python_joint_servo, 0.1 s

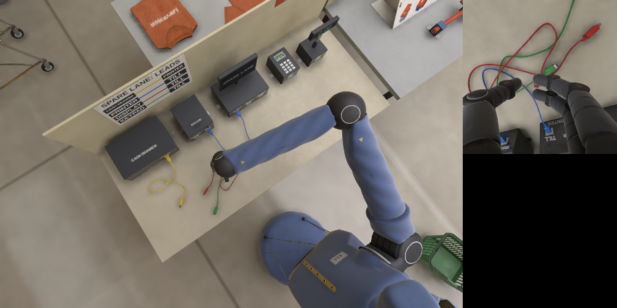R joints 117 15 -116 99 -69 20 115, 767 10 100, 4 -4 -100, 55 83 -1, 21, tips 0 -47 177, 15 -3 168, -15 -3 168. Torso joints 572. Base. Camera 633 99 1339, 12 -12 -99, -69 -72 1
arm.servo_j([2.039, 0.260, -2.028, 1.729, -1.213, 0.347, 2.014])
arm.gripper.move(0.021)
arm.move_thumb(0.000, -0.047, 0.177)
arm.move_index(0.015, -0.003, 0.168)
arm.move_middle(-0.015, -0.003, 0.168)
torso.move(0.572)
base.move(0.000, 0.000, 0.000)

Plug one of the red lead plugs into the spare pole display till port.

arm.gripper.move(0.082)
arm.move_thumb(0.000, -0.072, 0.181)
arm.move_index(0.015, 0.050, 0.185)
arm.move_middle(-0.015, 0.050, 0.185)
